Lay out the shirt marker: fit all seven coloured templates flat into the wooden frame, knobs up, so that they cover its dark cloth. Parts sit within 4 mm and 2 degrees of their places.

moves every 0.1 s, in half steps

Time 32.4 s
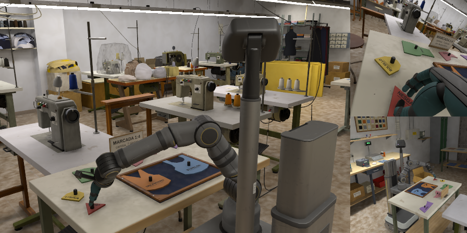C515 R426641496463593497495501600027t513519605i520559605m505560605e521577488

R501522502t500503500i500498500m500498500e495504489
R501516502t501508498i500497499m500497499
Rt500501500i500499500m500499500
Rt500504499i500498500m500497500
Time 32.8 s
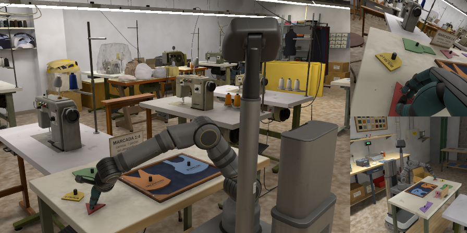C515 R426644496463593497495501600018t513525604i520556605m505556605e521577487

Rt499498501i500500501m500499501
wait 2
Rt500504500i499498500m499498500
Rt500506499i498495499m499495498
Rt501506499
Rt501506499i499495499m499495498
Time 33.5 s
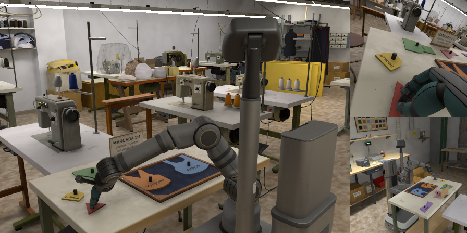C515 R426644496463593497495501600011t513528604i518552605m504552604e521577487

Rt501505499i500495498m499496498
Rt500506499m500496498
Rt500507499m500496498
Rt500507498m500496498
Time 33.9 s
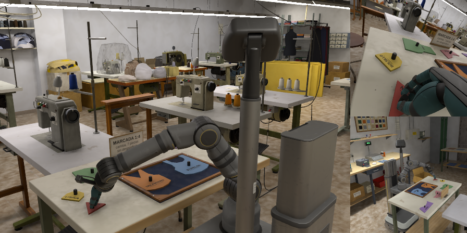C515 R426644496463593497495501600008t513529604i519550604m504549603e521577487

Rt499508498
hold
hold
R500492500499500498500
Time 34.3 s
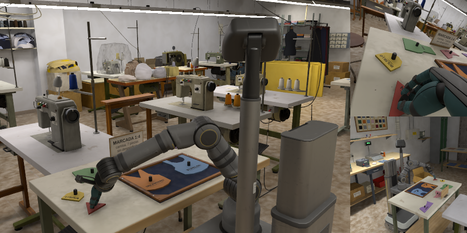C515 R426644496463593497495501600007t512530605i519551604m503549603e521577487

R500484500500500496500
R499470503500500494500
R499460503501500493500
R499454503500500494500
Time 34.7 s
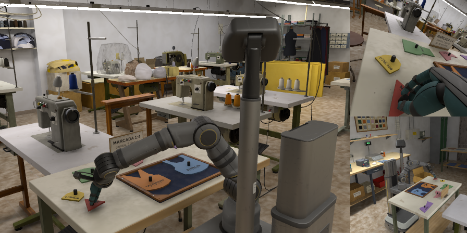C515 R426640496466594498495501600007t512530604i519551604m503549603e521577488

R501456502500500496500
R501466502
R501476502501500497500
hold
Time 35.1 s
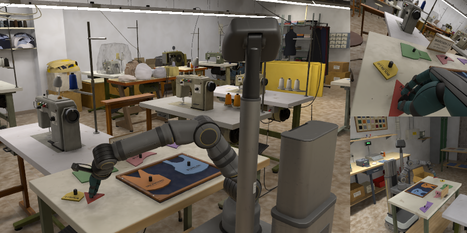C515 R426634496468595498495501600007t512530604i519551604m503549603e521577488

hold
hold
R508496520500494500500
R518494542500486500500
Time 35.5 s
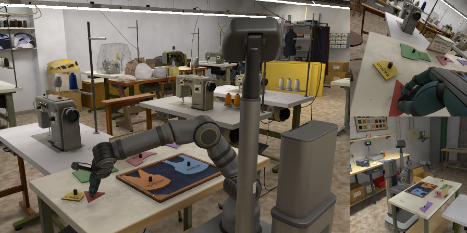C515 R427633497469595498493500600007t512530604i519551604m503549603e521577488

R532494578499474498500
R544498601498466496500
R553500621499458492500
R557498632501454491500
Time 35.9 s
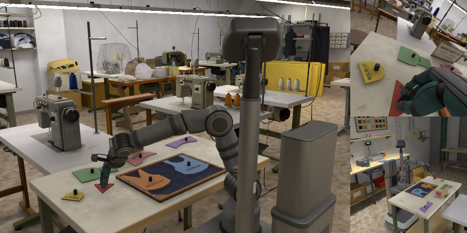C515 R434633515473596491472501596007t512530604i519551604m503549603e532570496

R560498638501450493500
R560498640501450497500
R562500639502450499500
R560500638502452499500
